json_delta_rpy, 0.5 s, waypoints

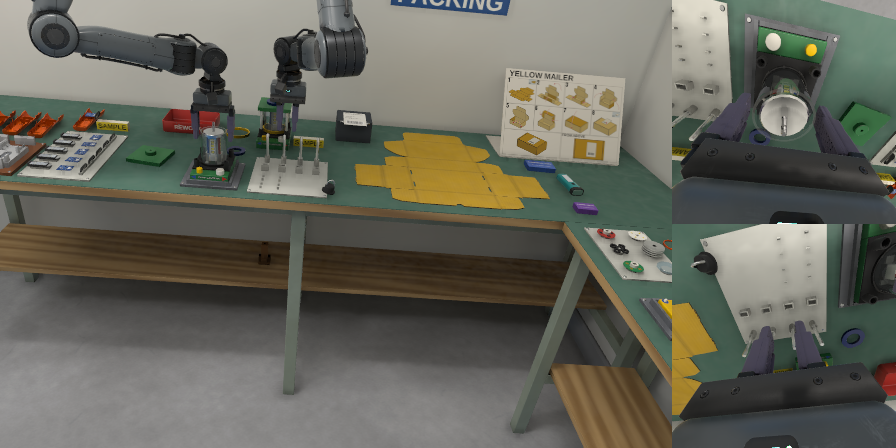R 202 -193 950, 0 0 -100, -1 100 0, 30. L 170 7 919, 0 0 -100, 0 100 0, 84. Base. Camera -1240 -282 1501, 86 -5 -51, 0 -100 9

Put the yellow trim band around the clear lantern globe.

{"right": {"position": {"x": 51.9, "y": 46.0, "z": -9.7}, "grip": 0.23}, "left": {"position": {"x": 7.3, "y": -0.2, "z": 60.4}, "rotation": {"roll": -0.2, "pitch": 0.0, "yaw": -14.6}}}
